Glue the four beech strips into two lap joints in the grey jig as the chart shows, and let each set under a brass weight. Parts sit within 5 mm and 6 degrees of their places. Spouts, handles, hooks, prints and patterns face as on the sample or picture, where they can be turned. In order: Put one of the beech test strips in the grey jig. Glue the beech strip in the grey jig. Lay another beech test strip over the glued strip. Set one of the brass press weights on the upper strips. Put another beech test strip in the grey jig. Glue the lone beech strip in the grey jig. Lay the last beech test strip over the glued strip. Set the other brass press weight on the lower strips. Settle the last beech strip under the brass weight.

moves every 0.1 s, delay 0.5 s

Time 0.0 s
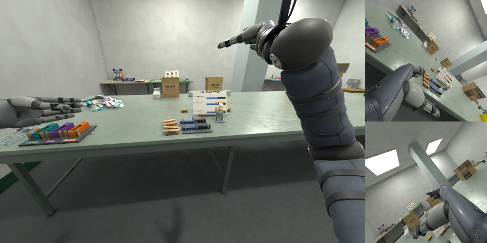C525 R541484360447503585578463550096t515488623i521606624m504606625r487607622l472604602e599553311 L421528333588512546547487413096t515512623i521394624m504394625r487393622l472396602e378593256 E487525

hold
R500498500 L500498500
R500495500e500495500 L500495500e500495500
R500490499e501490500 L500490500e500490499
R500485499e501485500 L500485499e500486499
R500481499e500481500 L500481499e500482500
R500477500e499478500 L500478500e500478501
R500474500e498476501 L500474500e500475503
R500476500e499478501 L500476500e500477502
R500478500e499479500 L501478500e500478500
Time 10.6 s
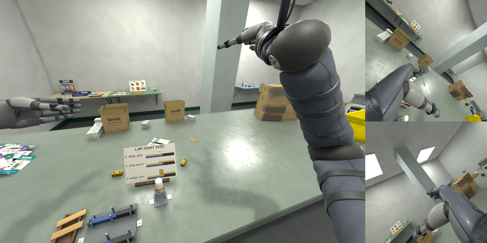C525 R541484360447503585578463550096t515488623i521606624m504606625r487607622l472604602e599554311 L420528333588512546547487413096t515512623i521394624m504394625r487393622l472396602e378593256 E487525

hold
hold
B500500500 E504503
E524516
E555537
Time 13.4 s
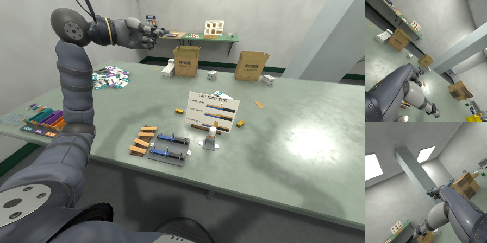C546 R604475323497503600593463504096t515488623i521606624m504606625r487607622l472604602e629545252 L486520361599512495496487401072t515512623i516396624m506456576r489460572l478463569e411584316 E517545

L483533498503504508500t500487500i500514500
L480540498504505509500t500487500i500513500
L479544498504505510500t500487500i500512500
L479545498504505511500t500488500i500505500
L479545498504505511500i500505500
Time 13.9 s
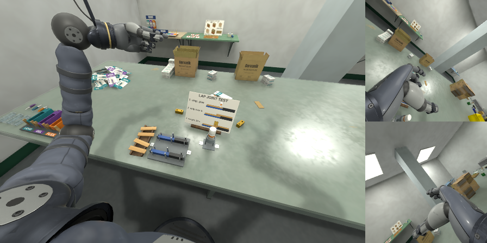C546 R604475323497503600593463504096t515488623i521606624m504606625r487607622l472604602e629545252 L484524360599515494496488401056t515501624i516406625m506456575r490460566l479461560e409586315 E517545

L479545498504505511500t500498500i500504500
L480545497504506511500t500498500e493515478
L480545497504506511500t500497499i500504499m500500499l500500499e494514479
L480545498504505511500t500501500i499500500e494512479
L479545498504505511500t500497500i500504500e494511480
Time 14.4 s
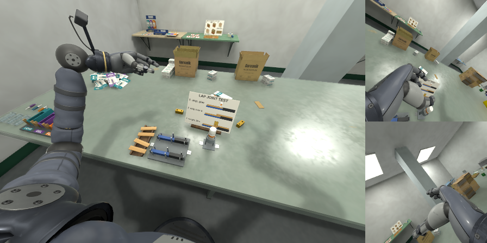C546 R604475323497503600593463504096t515488623i521606624m504606625r487607622l472604602e629545252 L473547359593533487488493401028t515482624i516423625m506456575r490460566l479461560e400595302 E517545

L479544497504505511500t500501501i500499501
L480545497504505511500
L480545498504505512500t500501500m500500501
L480545498504506511500
L480545497504506511500
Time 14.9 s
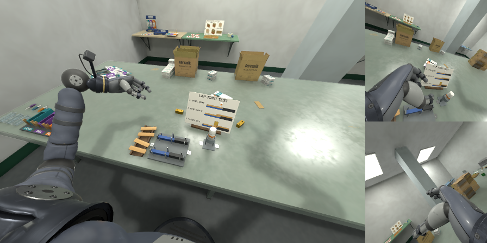C546 R604475323497503600593463504096t515488623i521606624m504606625r487607622l472604602e629545252 L461574358583553481479498402023t515480624i515427625m506456574r490460566l479461559e396603290 E517545

L480545497504505511500
L480545497504505511500
L481546497504505511500
L482546497504505510500
L486544497504504509500
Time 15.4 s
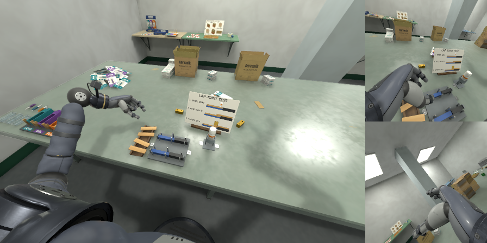C546 R604475323497503600593463504096t515488623i521606624m504606625r487607622l472604602e629545252 L449599356568570478469500405023t515479624i516427626m506456574r490460566l479461559e393608279 E517545

L490541497503503507500
L494532497502502504500
L499521498501501502500
L501512499500500502500
L501506499
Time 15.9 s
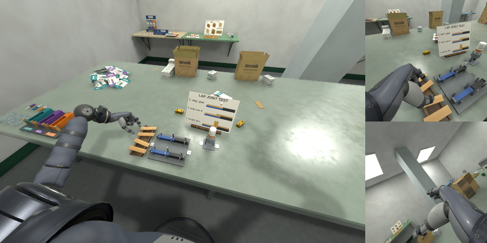C546 R604475323497503600593463504096t515488623i521606624m504606625r487607622l472604602e629545252 L438625355551583478460500408023t515479624i516427626m506456575r490460566l479461559e392611270 E517545

hold
L500501500
L500500500
hold
hold
